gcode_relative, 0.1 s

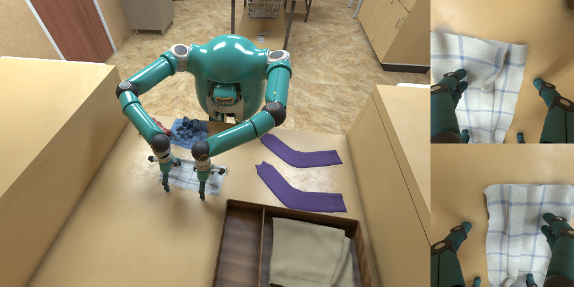R 546 -165 14, 2 0 -100, -100 0 -2, 122, tips 0 -63 146, 12 76 143, -12 76 143. L 554 -3 16, 1 0 -100, 100 0 1, 115, tips 0 64 145, 12 -69 146, -12 -69 146. Base. Camera 1015 179 878, -62 -17 -77, -21 98 -5

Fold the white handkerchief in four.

T1 G91 G1 X0.0 Y0.0 Z0.0 A0.0 B0.0 C0.0 S113.9
T1 M100 (index) 0.0 -2.2 -0.1
T1 M100 (middle) 0.0 -2.7 -0.3
T2 G91 G1 X0.2 Y0.3 Z-0.9 A0.0 B0.0 C0.0 S112.0
